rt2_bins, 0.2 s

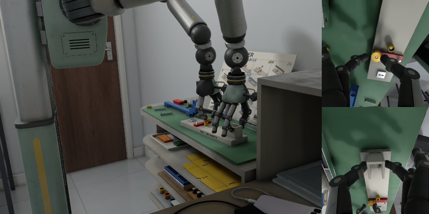R 529 -183 850, 0 0 -100, -95 -30 0, 30, tips 0 -24 144, 23 78 145, 0 24 146, -23 78 145. L 508 3 842, 2 0 -100, -92 -38 -2, 23, tips 0 19 143, 23 -97 134, 0 -21 146, -23 -99 132. Base. Camera 30 -1125 1203, 24 94 -25, 96 -26 -6

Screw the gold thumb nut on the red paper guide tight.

0 128 128 128 128 128 128 224 128 128 128 128 128 128 128 128 128 128 128 128 128 128 131 128 128 172 185 128 130 129 128 129 129 128 130 128 128 128 128 128 128 128
